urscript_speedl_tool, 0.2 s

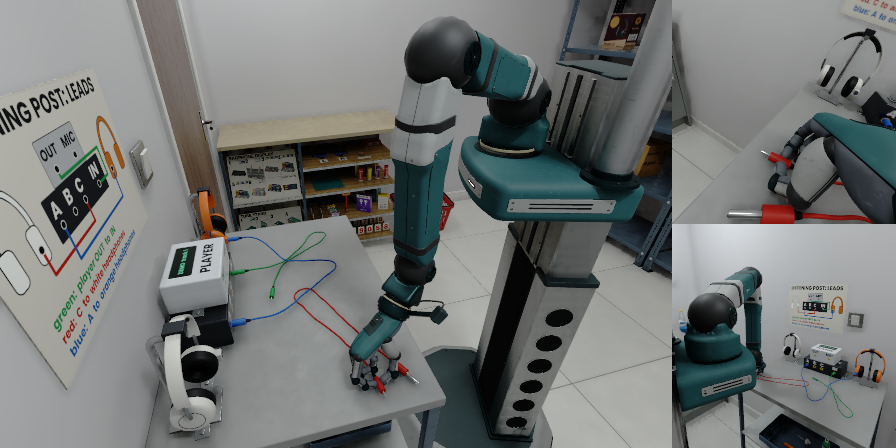R 54 597 398, 12 93 -35, -95 1 -31, 0, tips 19 34 106, 19 55 108, 7 43 68. Base. Camera 594, -2 51 86, 100 4 0

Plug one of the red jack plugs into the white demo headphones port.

speedl(in_tool([0.021, 0.000, -0.048, 0.02, 0.09, 0.12]), a=5)
rq_move(255)
set_thumb([0.000, 0.005, 0.000])
set_index([0.000, 0.000, 0.000])
set_middle([0.000, 0.000, -0.007])
set_base([0.000, 0.000, 0.00])
